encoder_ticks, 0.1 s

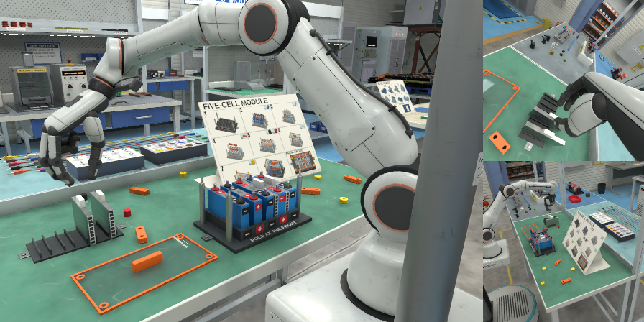R joints -21 37 67 15 81 -106, 641 368 159, -1 -1 -100, -5 100 -1, 29, tips 21 41 177, 33 91 178, 9 91 178, -14 57 93, -30 55 85. Torso joints 496. Base. Camera -211 521 438, 77 -56 -30, -58 -81 1
1807,2474,2806,2216,2967,838,29,21,41,177,33,91,178,9,91,178,-14,57,93,-30,55,85,496,0,0,2048

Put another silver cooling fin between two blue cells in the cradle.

1806,2479,2819,2239,2937,830,29,21,40,176,33,91,178,9,91,178,-14,57,94,-29,55,85,496,0,0,2048
